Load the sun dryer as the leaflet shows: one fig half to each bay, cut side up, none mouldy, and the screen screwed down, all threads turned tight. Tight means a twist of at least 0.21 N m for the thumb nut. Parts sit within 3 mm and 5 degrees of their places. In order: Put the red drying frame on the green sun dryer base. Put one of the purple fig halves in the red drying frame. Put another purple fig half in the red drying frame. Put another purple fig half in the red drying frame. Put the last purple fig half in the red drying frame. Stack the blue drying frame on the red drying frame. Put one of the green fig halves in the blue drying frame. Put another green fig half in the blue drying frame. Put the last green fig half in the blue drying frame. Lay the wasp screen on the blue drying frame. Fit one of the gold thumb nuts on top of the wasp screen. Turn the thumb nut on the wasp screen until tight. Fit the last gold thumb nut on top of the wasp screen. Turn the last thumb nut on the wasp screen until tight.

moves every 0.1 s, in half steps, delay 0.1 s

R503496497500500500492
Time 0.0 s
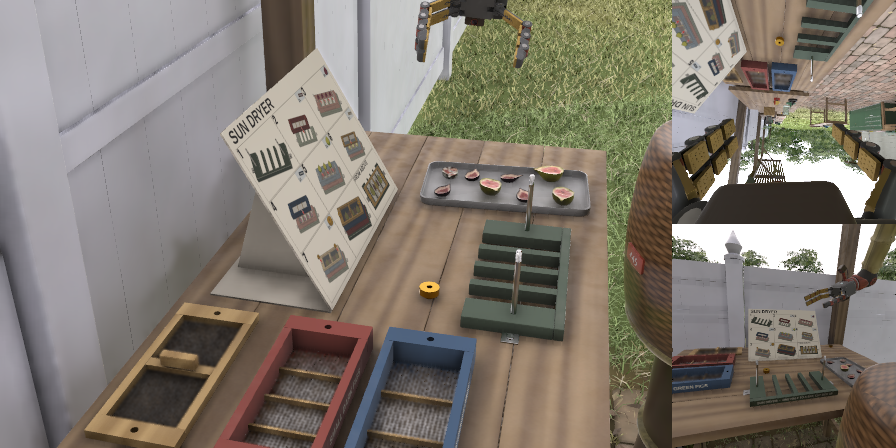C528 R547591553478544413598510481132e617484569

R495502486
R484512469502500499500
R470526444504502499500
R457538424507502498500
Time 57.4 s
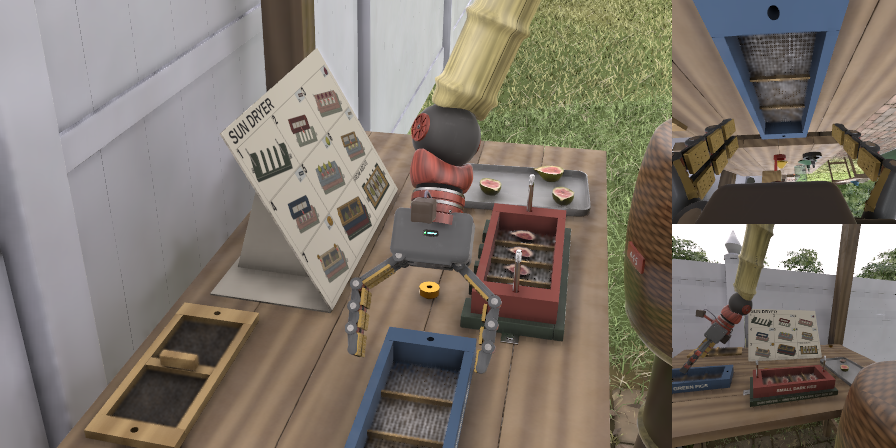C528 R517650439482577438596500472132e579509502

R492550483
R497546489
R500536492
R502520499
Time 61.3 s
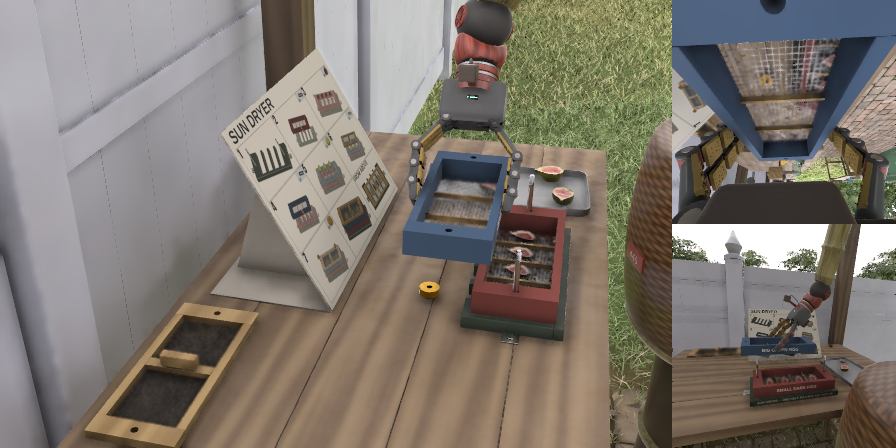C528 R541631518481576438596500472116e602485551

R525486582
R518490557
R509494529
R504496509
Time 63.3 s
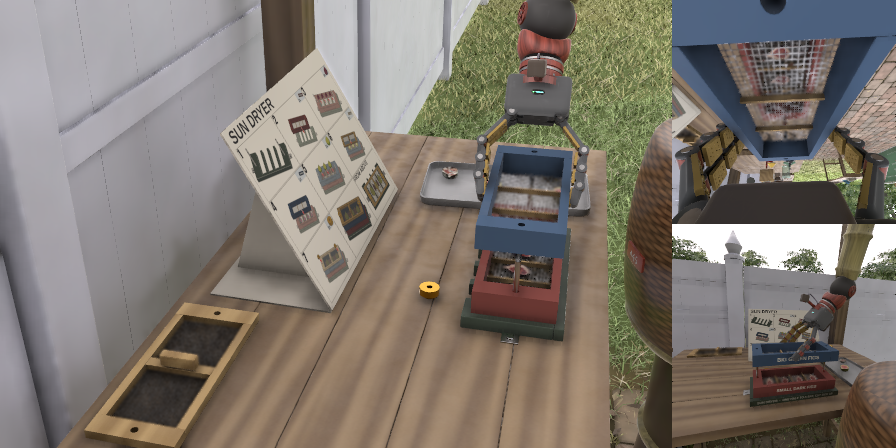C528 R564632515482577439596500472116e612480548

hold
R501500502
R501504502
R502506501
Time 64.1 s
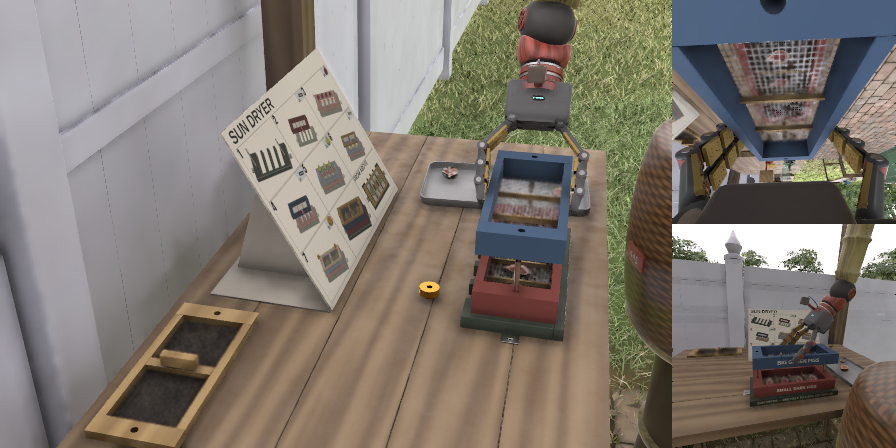C528 R564634515482577439596500472116e609483549

R502508501
R502508501
R502508501
R504506501
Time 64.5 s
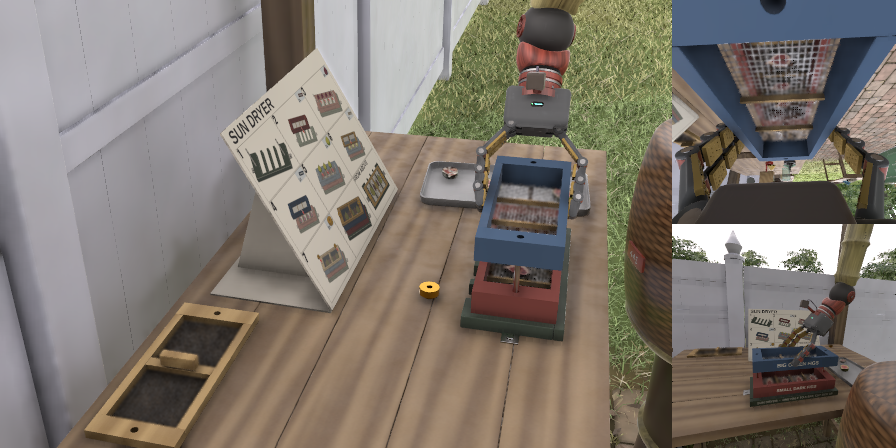C528 R564637515482577439596500472116e607484549

hold
hold
hold
hold
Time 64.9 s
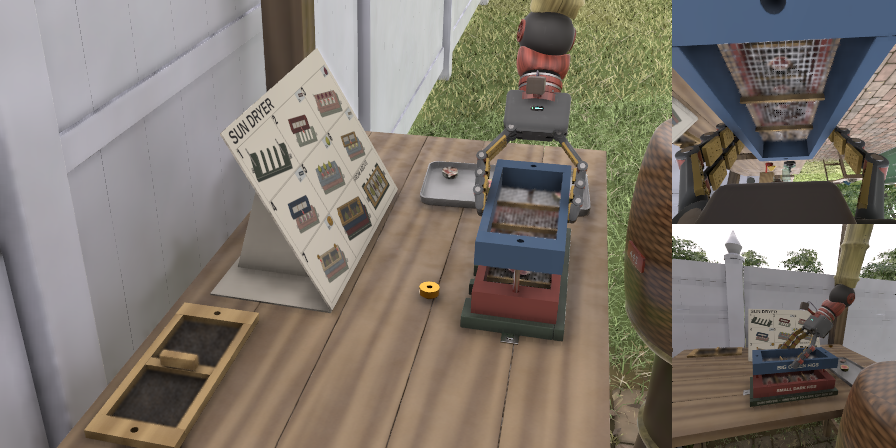C528 R564638515482577439596500472116e606485549

R501512502
R501530502
R501542502
R501540502
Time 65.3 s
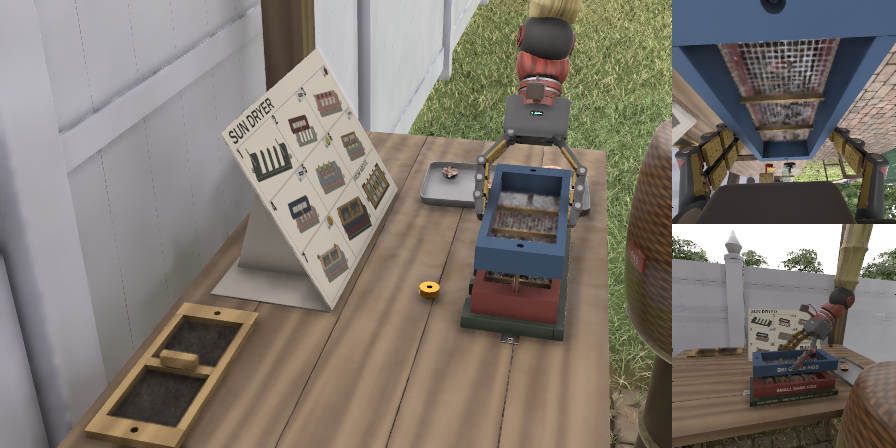C528 R564642515482577439596500472116e602489551

R502530501
R504518501502500501516
Re464504509
R502498501
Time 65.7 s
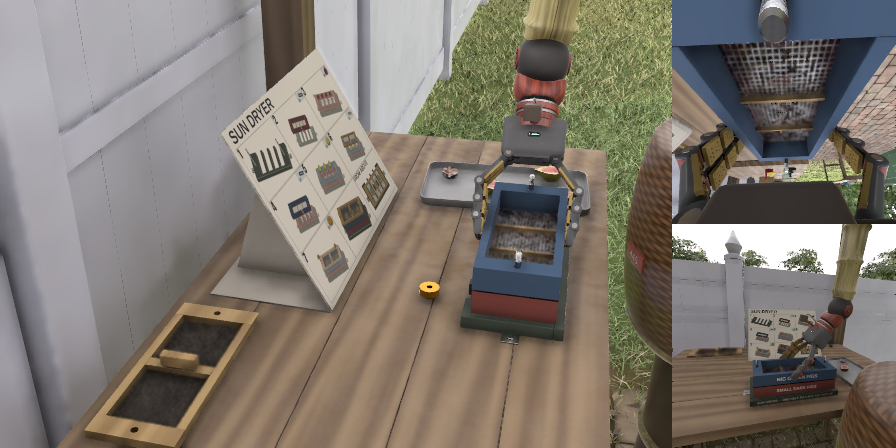C528 R564648515482577439596500472116e597493552

Re474500505
Re478500506
hold
hold
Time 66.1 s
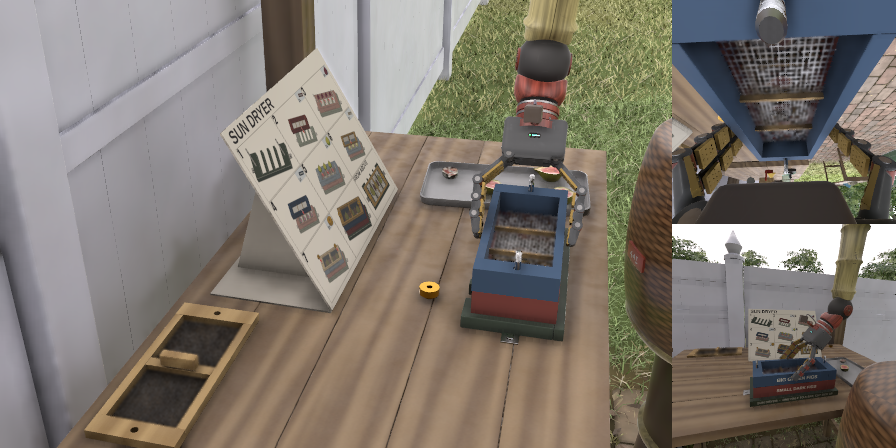C528 R564648515482577439596500472130e595493552

hold
hold
hold
R502472501
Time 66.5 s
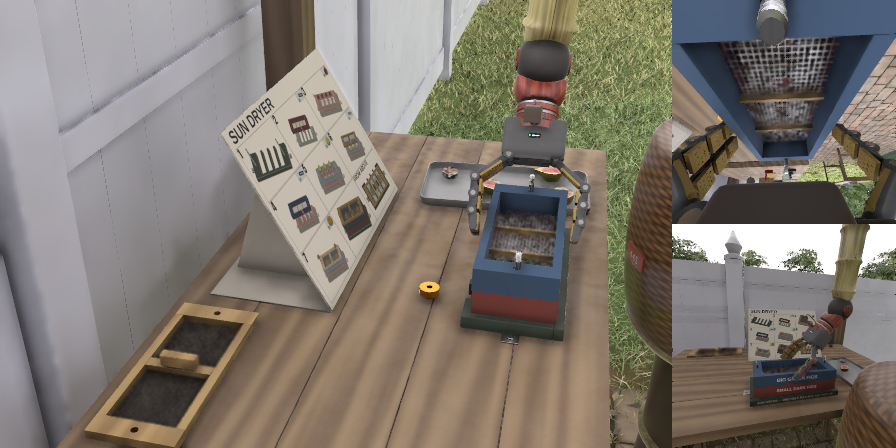C528 R564648515482577439596500472132e595493552

R502444501
R502418501499500502500
R503410503500500500460
R496412515506496500460
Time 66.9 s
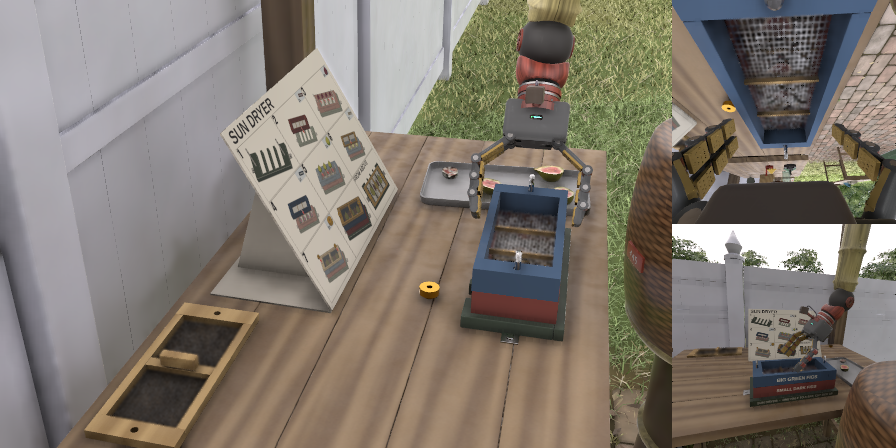C528 R564637515481577439596501471132e608481549

R488426536512492501460
R473460569518490501500
R462494601525488501460
R457518619529484500460
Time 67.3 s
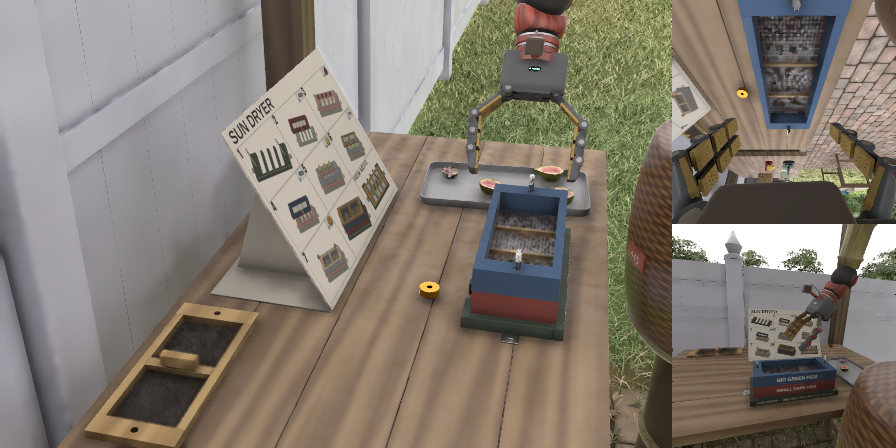C528 R561625525484583447597504476120e617475549

R460530624532482498460
R472536625534482499460
R484536624535482499460
R505536626536480497464
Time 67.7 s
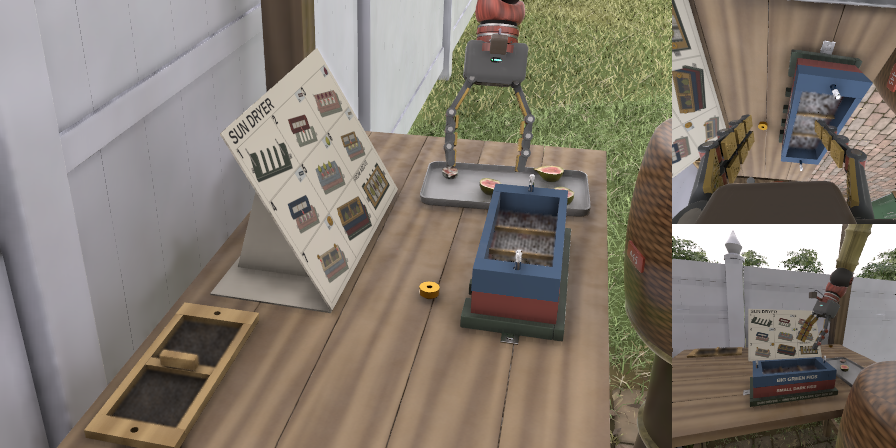C528 R553631550490593464599507490084e610478556

R519538626536480497500
R535538622534482497500
R547538615533482494500
R553542608531484494500
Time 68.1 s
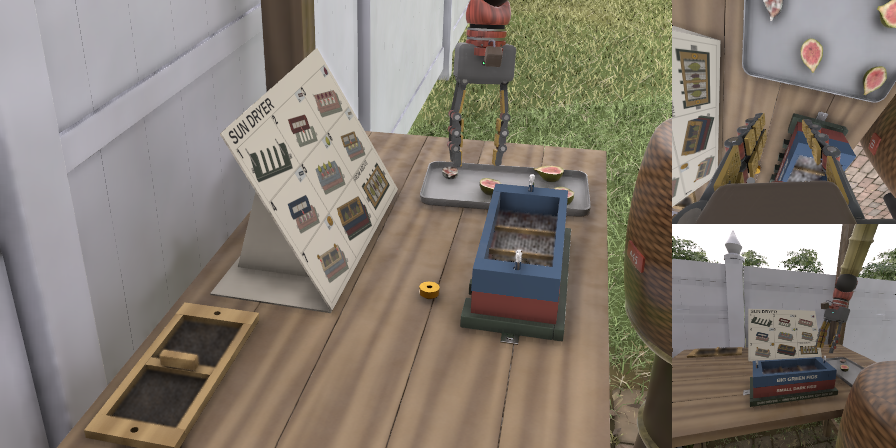C528 R558639575495599484600505504052e608481563

R551548595524486494500
R536550564518490497500
R521544535511494497500
R509528511
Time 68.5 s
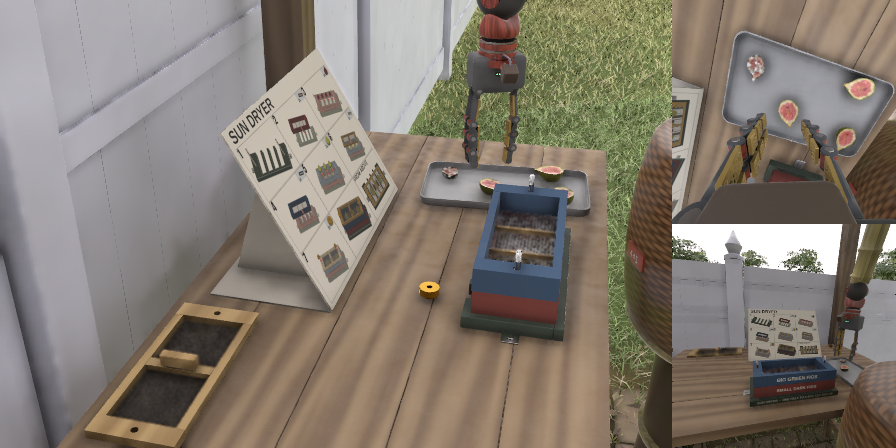C528 R566649592499600498599501513052e604486570

hold
hold
R505498497
hold
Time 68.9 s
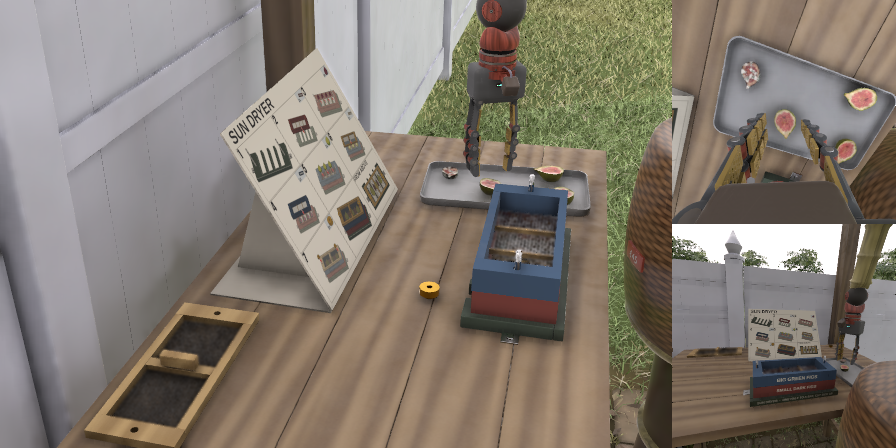C528 R566651593500600500599500514052e603487570

hold
R502514499502500501495
R503530497
R504536495
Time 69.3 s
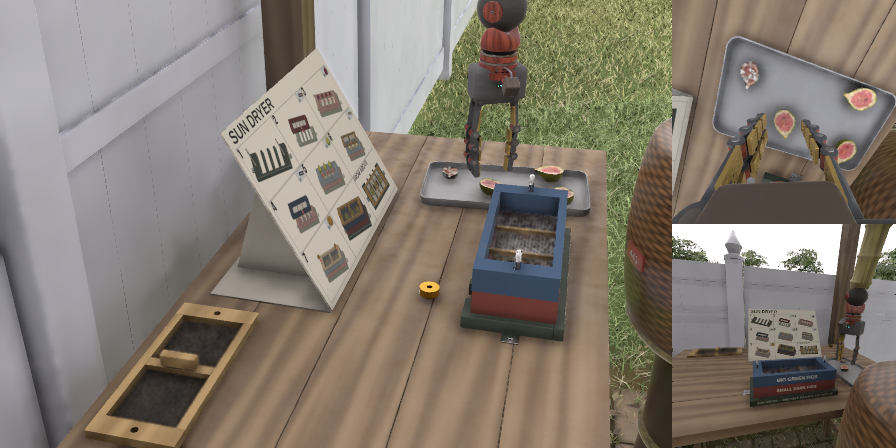C528 R567653593500600500599500514052e601489571

R501526498
R502514499500498500500
hold
R502496499500500500500
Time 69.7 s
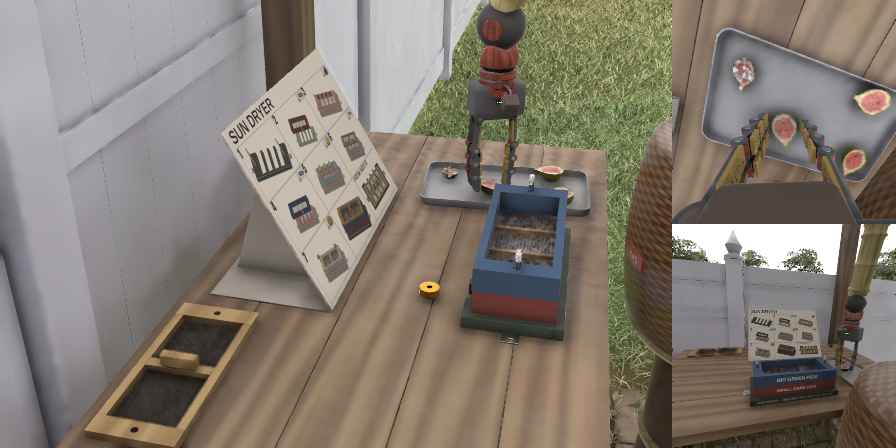C528 R567659593500600500599500515047e598492573

R502496499500500500488
hold
hold
hold
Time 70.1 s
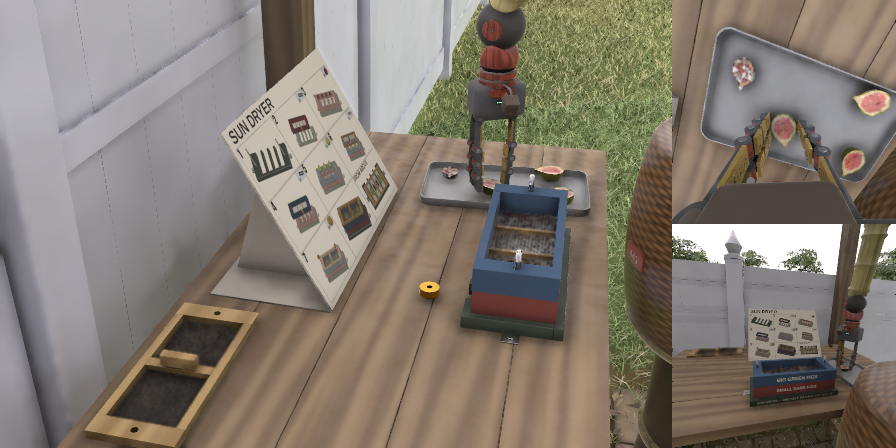C528 R567659593500600500599500515038e598492573

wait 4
R503496497
hold
hold
hold
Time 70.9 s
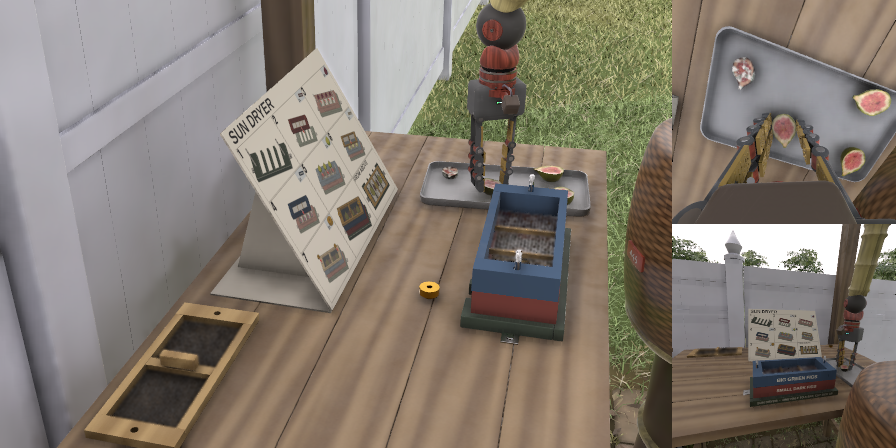C528 R567659593500600500599500515037e598492573

R501472498
R501446496500496500500
R497424489502476501500
R494420478500452500500
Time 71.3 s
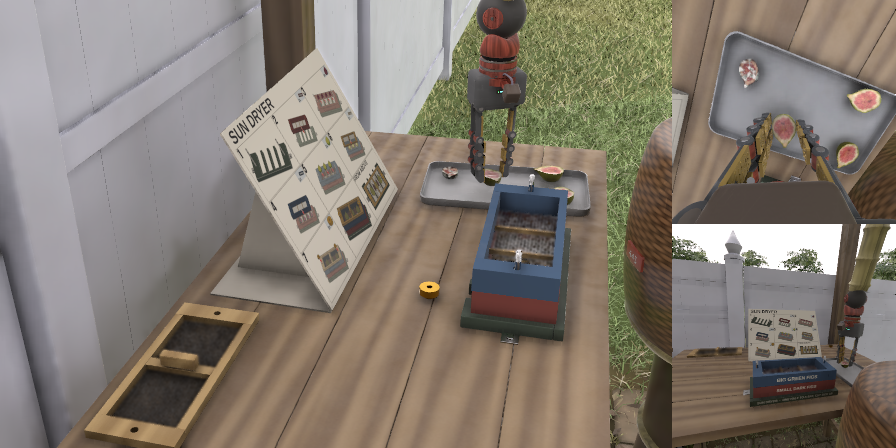C528 R567650592500600501598500521037e604486569

R481432455500430500500
R473452439498418499500
R470470429498414499500
R469478431498412499500e487490463
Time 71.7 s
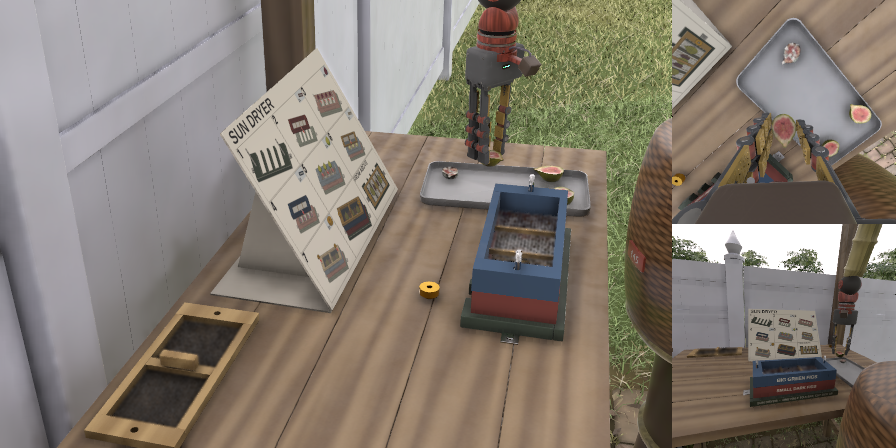C528 R561639581500600501573500569037e609479559

R471482432500412500500
R472482434500412500500
R476484435498414499500
R480482438498414499500
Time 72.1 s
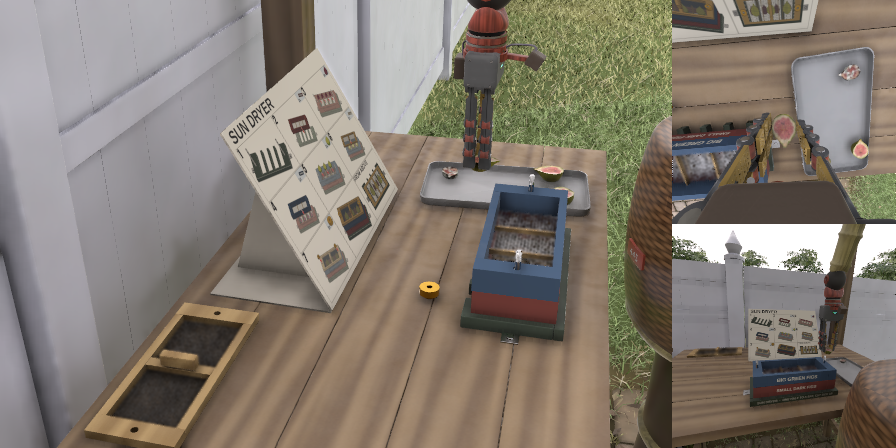C528 R555636567500600501518499598037e607478551

R481484441498414501500
R483484441498414501500
R487484440498414499500
R492482440498414499500
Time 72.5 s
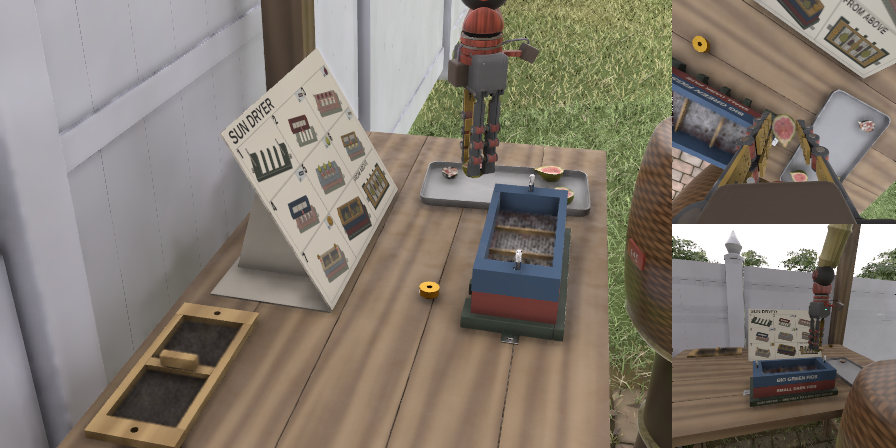C528 R551633555500600501458499591037e608477544

R494482438498414499500
R498482439498412501500
R502484440498412501500
R506484441498414499500
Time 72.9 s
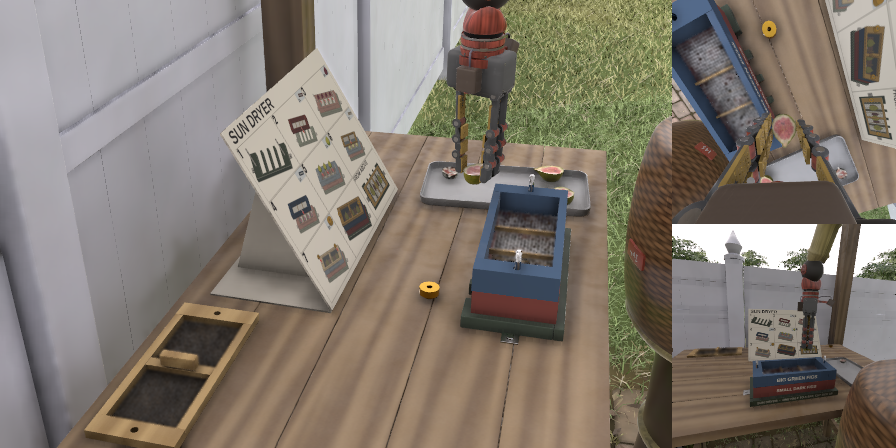C528 R550630542500600501412500548037e610475538

R506482440498414499500
R509482438498414499500
R513482437498414499500
R518484436498414499500
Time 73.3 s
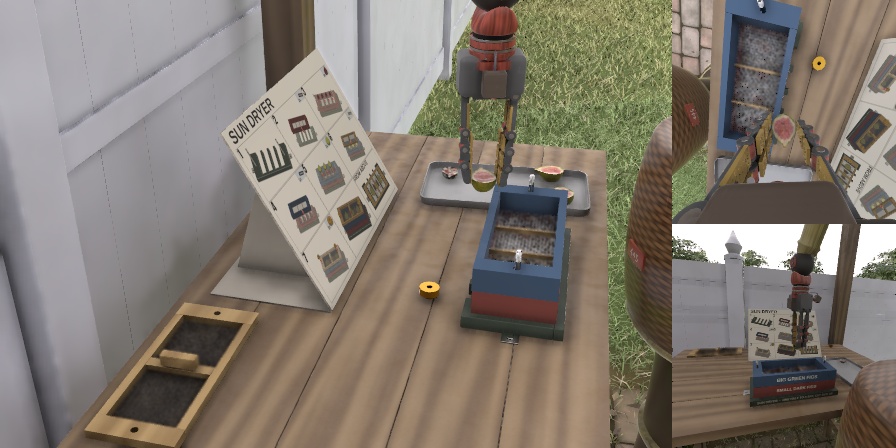C528 R552627529500600501401500488037e614473533

R522482436498414499500
R524482434498414499500
R524486430498414499500
R525492426498414499500
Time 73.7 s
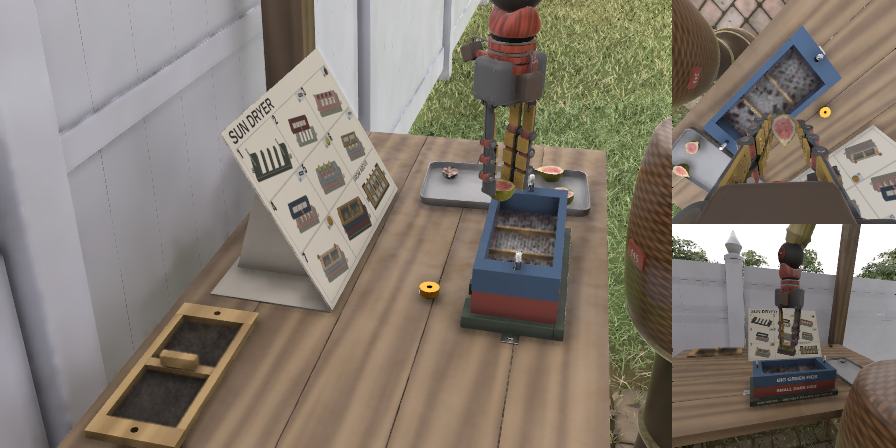C528 R556624515500600501426501433037e618472527

R525512426498416499500
R523530432498426499500
R516542457498450499500
R507540483496476499500
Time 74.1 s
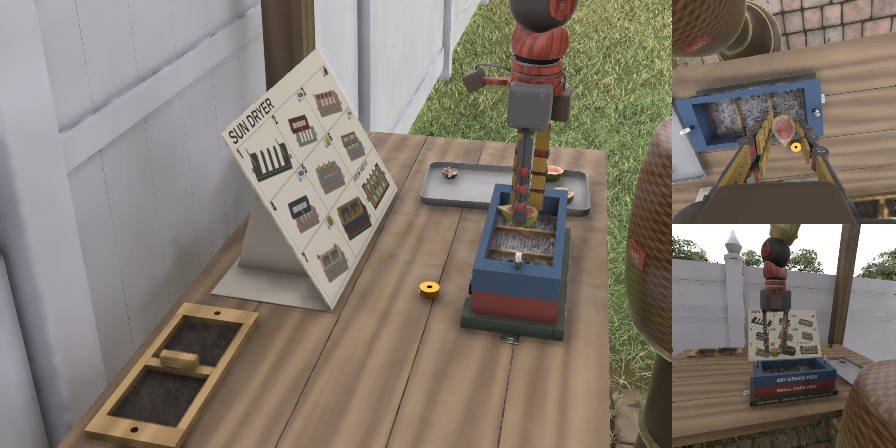C528 R560629501500600502469502405037e616474520

R504526499
hold
hold
hold
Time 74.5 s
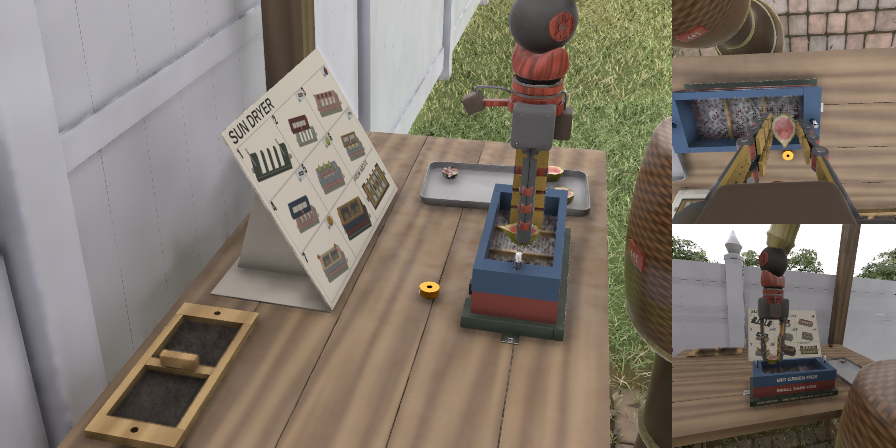C528 R560633500500600500471500404037e613476519

hold
hold
R499498504
R500498506
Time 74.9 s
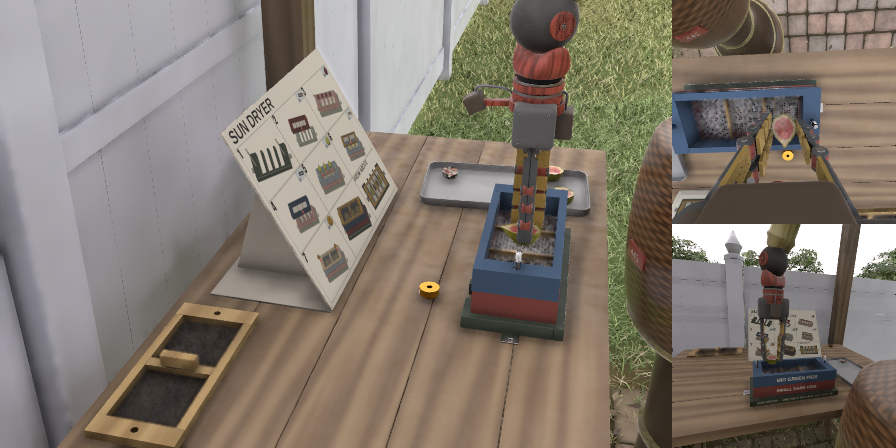C528 R560633500500600500471500404037e613476519

hold
hold
hold
R501514504
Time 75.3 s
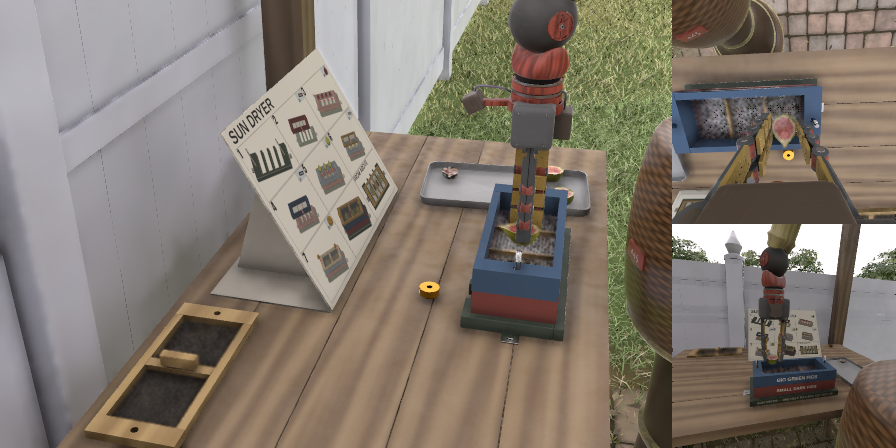C528 R560633501500600500471500404037e613476520

R500530506
R500540508
R498536506
R501530502
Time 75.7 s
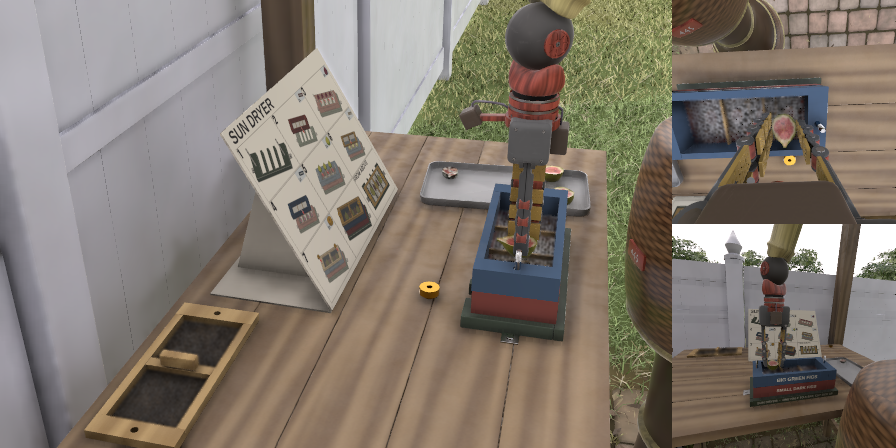C528 R560641501501600500471500404037e607480518

R504522501499500502505
R503512503
R503504503
hold
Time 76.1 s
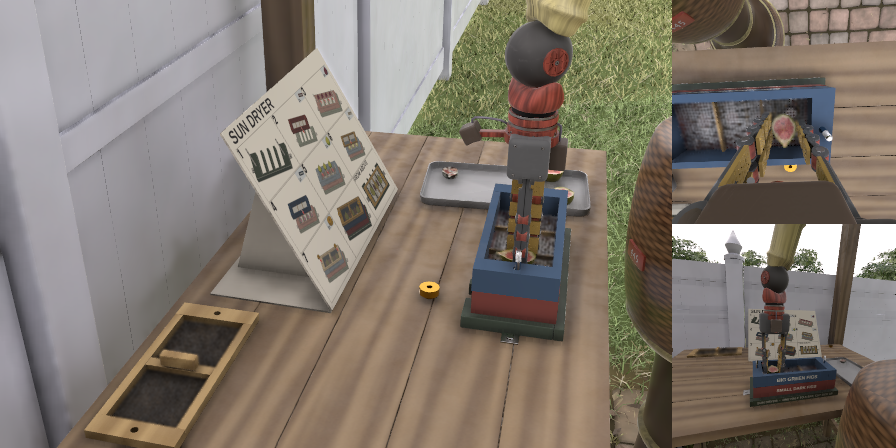C528 R560645501500600500471500404037e604482517

hold
hold
hold
hold
R501474502
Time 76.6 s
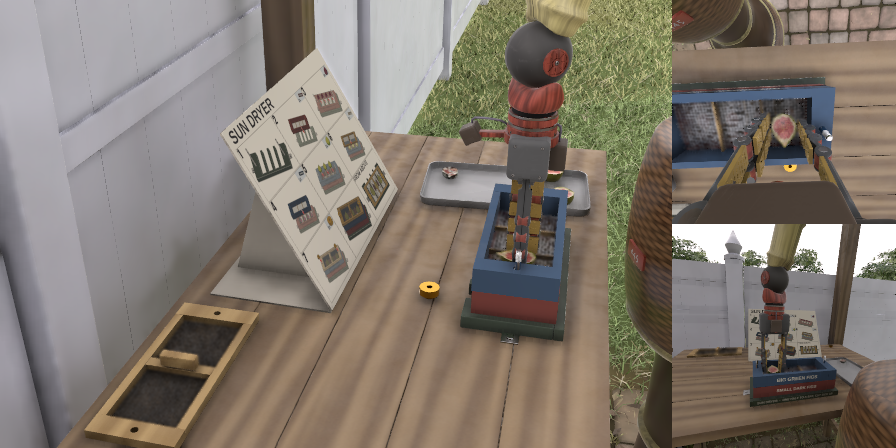C528 R560645501500600500471500404042e604482517

R503448503
R503426503500506500500
R510424509500512500510
R527440530500522500500
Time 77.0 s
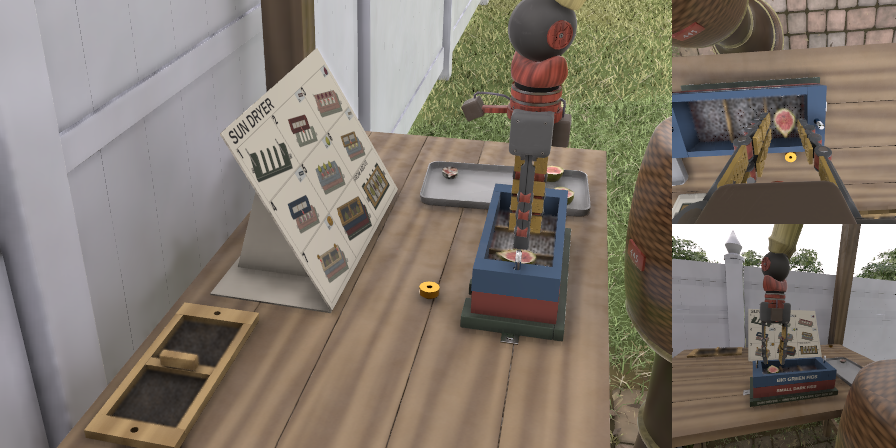C528 R560632502500600500467500405042e615475521

R549464555501532498500
R567488574500544500500
R578502586500552500500
R585510590502556499500
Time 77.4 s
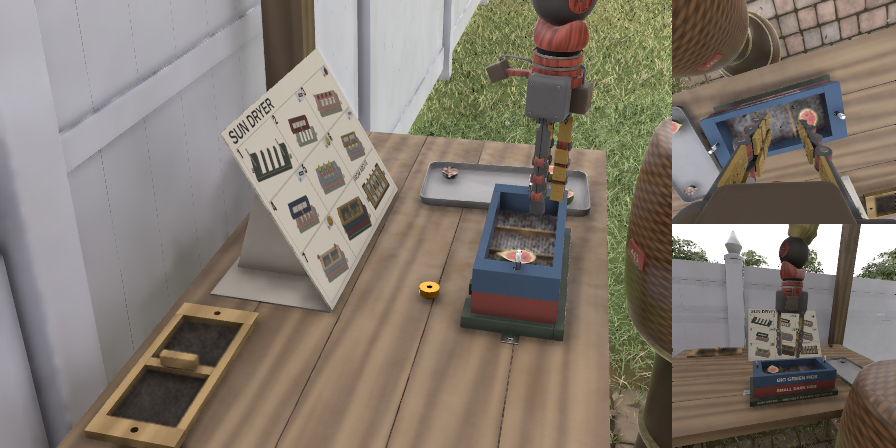C528 R573628515499600499442499419048e626470528

R581512591502560499500
R573514595502564501500
R570514600502566499500
R560514606502566499500
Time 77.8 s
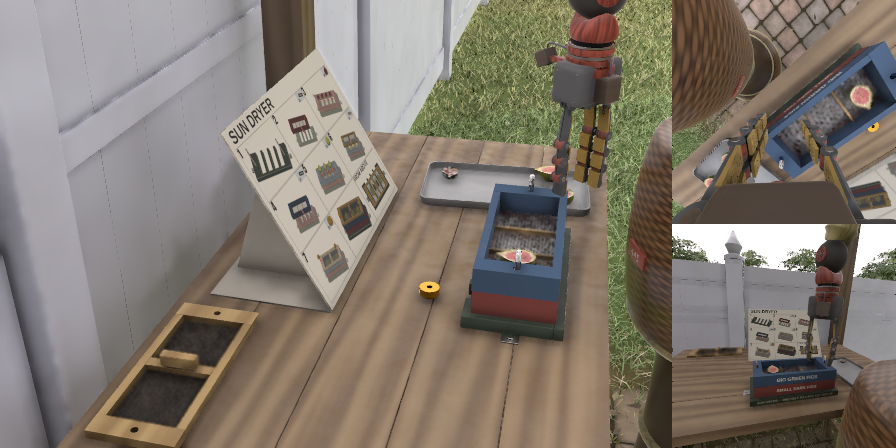C528 R588632535499600499412499452052e634469536

R548514611502566499500
R536516616502564499500
R523516618502562499500
R515522620502558499500
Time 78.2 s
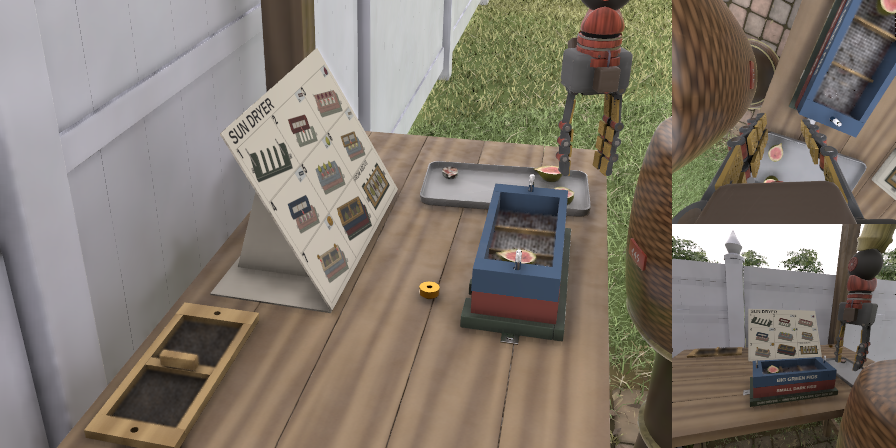C528 R596635557499600499400499496052e634470545

R507528618504554499500
R505546603504546499500
R502560582504538499500
R503560549502524499500
